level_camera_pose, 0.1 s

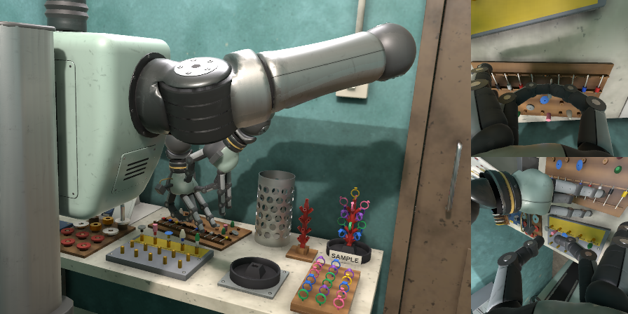R -87 320 1100, -60 76 25, 74 64 -21, 16, tips 0 -18 145, 23 103 129, 0 15 147, -23 103 129. L -125 461 1192, 7 100 0, -79 5 61, 0, tips 0 9 128, 23 -92 137, 0 -5 130, -23 -94 136. Base. Camera 500, 1 22 98, 100 -5 0
R478580525440576525574564479016t500500500i500500500m500500500r500500500 L469615548507600500421505561000t500500500i500500500m500500500r500500500 B500500500

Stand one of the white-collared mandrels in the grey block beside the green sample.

Ri500499501r500499501 L464608547515599507435505576000t500498499m500504498r500501501
